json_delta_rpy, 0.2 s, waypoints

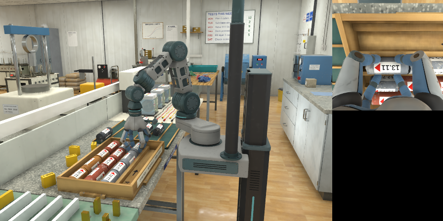R 384 80 51, 1 0 -100, 71 70 0, 55, tips 0 -37 155, 37 0 156, 0 37 156, -37 0 156. Base. Camera -46 1262 537, 22 -94 -24, -97 -23 -1

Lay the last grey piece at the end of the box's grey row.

{"arm": {"position": {"x": 0.1, "y": 0.1, "z": 3.3}, "grip": 0.26, "thumb": {"thumb_x": 0.0, "thumb_y": 2.5, "thumb_z": -1.0}, "index": {"index_x": -4.5, "index_y": 0.0, "index_z": -1.5}, "middle": {"middle_x": 0.0, "middle_y": -4.5, "middle_z": -1.5}, "ring": {"ring_x": 4.5, "ring_y": 0.0, "ring_z": -1.5}}}
